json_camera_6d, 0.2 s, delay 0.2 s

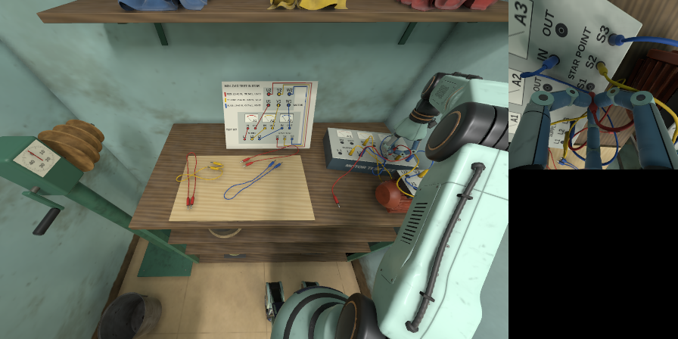R 554 -70 682, 0 67 74, -25 72 -65, 6, tips 0 -12 132, 10 5 132, -10 6 132. Base. Camera 1521, 0 -60 -80
{"arm": {"position": [0.554, -0.070, 0.682], "rotation": [0.967, 0.188, -0.171, -0.254, 0.718, -0.648], "gripper": 0.006, "thumb": [0.000, -0.012, 0.132], "index": [0.010, 0.005, 0.132], "middle": [-0.010, 0.006, 0.132]}, "base": [0.000, 0.000, 0.000]}

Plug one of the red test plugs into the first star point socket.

{"arm": {"position": [0.554, -0.064, 0.689], "rotation": [0.967, 0.188, -0.171, -0.254, 0.718, -0.648], "gripper": 0.000, "thumb": [0.000, -0.002, 0.125], "index": [-0.004, -0.002, 0.121], "middle": [0.005, -0.002, 0.121]}, "base": [0.000, 0.000, 0.000]}
